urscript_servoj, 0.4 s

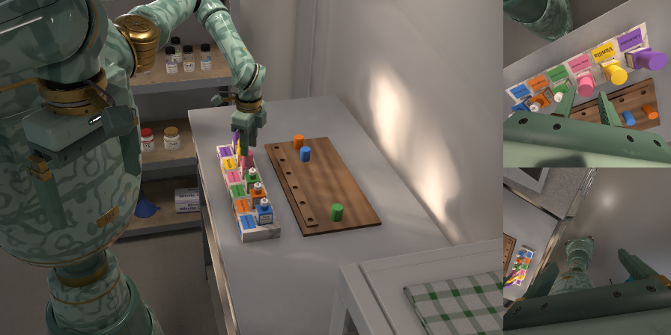R joints 137 39 -103 95 -101 129 -170, 408 -202 500, 0 0 -100, 0 -100 0, 110. L joints 73 108 -102 134 93 -75 -123, 207 446 128, 0 0 -100, -13 99 0, 41. Torso joints 434. Base. Camera 822 -502 879, -44 68 -59, 84 54 0
servoj([2.3947, 0.6877, -1.8003, 1.6600, -1.7661, 2.2435, -2.9745]) # right
rq_move(0) # right
servoj([1.2806, 1.8889, -1.7861, 2.3364, 1.6186, -1.3021, -2.1383]) # left
rq_move(161) # left
set_torso([0.434])
set_base([0.000, 0.000, 0.0000])

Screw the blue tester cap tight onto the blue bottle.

servoj([2.3921, 0.6884, -1.8002, 1.6611, -1.7664, 2.2412, -2.9730]) # right
servoj([1.3125, 1.8764, -1.7062, 2.1207, 1.8065, -1.3563, -1.5742]) # left
rq_move(152) # left
set_base([0.000, 0.000, -0.0002])
